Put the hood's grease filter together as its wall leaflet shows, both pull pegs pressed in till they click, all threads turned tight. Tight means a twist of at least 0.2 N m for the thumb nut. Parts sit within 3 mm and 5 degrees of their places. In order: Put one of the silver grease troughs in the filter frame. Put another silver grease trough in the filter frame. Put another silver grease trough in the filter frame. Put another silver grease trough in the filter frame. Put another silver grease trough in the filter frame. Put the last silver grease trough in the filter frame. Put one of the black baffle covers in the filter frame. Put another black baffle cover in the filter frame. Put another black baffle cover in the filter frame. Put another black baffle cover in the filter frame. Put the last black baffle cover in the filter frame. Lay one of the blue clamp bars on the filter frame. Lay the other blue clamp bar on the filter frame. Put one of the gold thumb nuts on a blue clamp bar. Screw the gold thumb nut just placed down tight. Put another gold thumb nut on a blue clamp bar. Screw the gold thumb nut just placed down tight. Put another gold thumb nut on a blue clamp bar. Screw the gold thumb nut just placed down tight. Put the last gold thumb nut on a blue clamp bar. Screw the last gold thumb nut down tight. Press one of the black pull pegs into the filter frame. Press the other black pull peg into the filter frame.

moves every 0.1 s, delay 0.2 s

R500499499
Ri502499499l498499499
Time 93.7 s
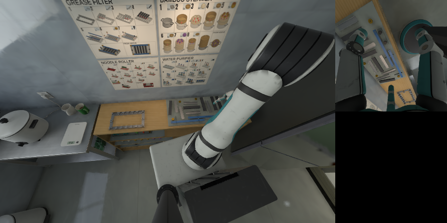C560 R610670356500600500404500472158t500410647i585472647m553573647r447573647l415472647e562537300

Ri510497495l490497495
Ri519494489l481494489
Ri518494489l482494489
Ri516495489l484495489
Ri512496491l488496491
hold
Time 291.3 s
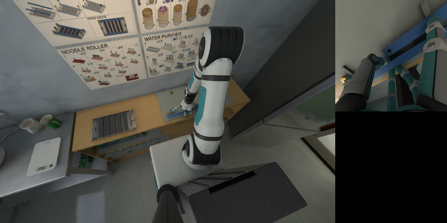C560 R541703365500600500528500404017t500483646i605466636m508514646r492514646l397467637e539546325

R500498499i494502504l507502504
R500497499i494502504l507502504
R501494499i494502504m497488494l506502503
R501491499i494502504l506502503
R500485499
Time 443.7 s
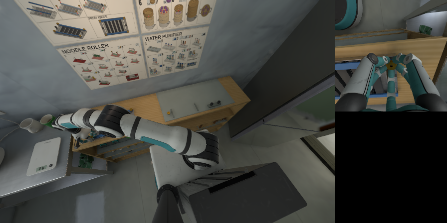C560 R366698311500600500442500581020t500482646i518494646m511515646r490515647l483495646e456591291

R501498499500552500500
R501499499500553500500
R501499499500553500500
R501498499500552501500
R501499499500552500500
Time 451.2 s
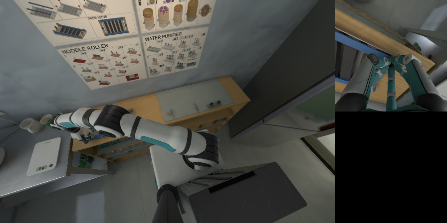C560 R365696312499600500406499535011t500486644i515494645m509510645r493511645l486496645e456590291

R503508498500553500500
R502508498500553500500
R502509498500553499500
R502509498499553500500
R502509498499553500500
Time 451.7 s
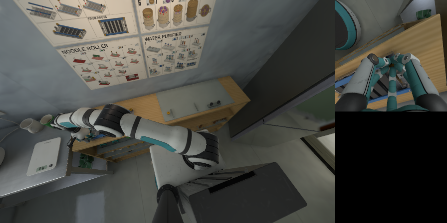C560 R365696312500600500477500597012t500486644i514490644m513507645r497514645l484500645e455591291

R502509498500554500500
R502510498500554500500
R502510498500554500500l517492493
R503510499499554499500
R503509498499551499500
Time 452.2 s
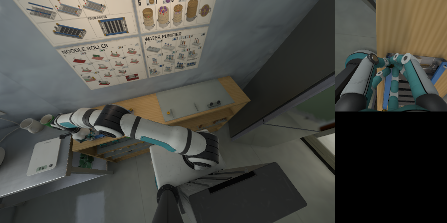C560 R364696312499600500560500580014t500487643i512491643m515502644r504516643l485510643e455591291

R503509498500534499500
R503509498500514498500
hold
hold
R504502499t500504499i490507494m487496494r496487495l511489496
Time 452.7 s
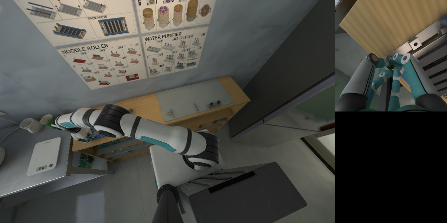C560 R364697312499600500597501523013t500489641i511490643m515500642r508515641l488514641e455591291

R504494499t500500501i495505497m490499496r494490497l507488498
R504480499500501499500t500493503i504502501m497508501r488499502l497486502
R503468498t500488504i511500503m502516504r482508505l488485505
R502469498t500488503i512499503m506515503r486514505l484492505
R502480499t500492502i510501502m502514503r487508504l489491504
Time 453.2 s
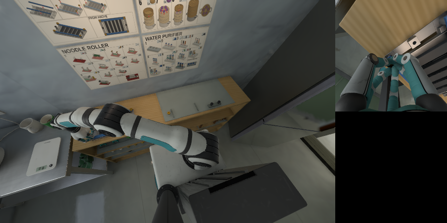C560 R366692311499600500597501523011t500485644i513490644m513505643r500511642l488502642e458585290

R501490500
hold
hold
hold
B500501500
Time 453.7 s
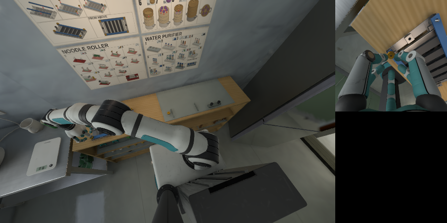C560 R366685311500600500597500523035t500474646i525492646m515521646r485521647l475492647e459583290

B500507500
R501499499 B500518501
B500531501
B500540501
B500545500
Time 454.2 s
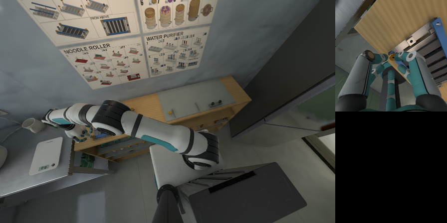C560 R364684311500600500597500523036t500474646i525492646m515521646r485521647l475492647e457584289

B500545501
B499540501
B499532501
B500521500
hold
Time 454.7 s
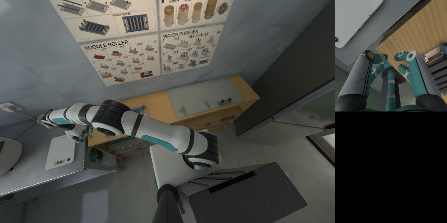C560 R366685311500600500597500523036t500474646i525492646m515521646r485521647l475492647e461583291

hold
hold
hold
hold
hold
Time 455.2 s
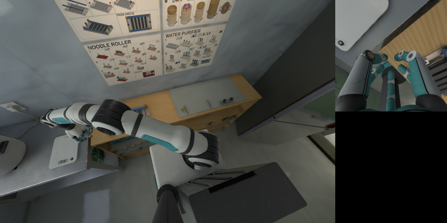C560 R365684311500600500597500523036t500474646i525492646m515521646r485521647l475492647e458583290

hold
hold
R511499503500496500500r500499500l501500500
R522499507500491500500i499500500
R537499513500485500500
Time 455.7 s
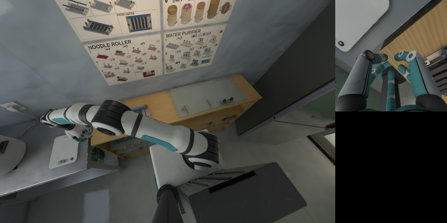C560 R366685311500600500597500523036t500474646i525492646m515521646r485521647l475492647e459583290

R551499518500479500500
R560499522500475500500
R563499523500473500500
R564500523500473500500
R564500523500473499500
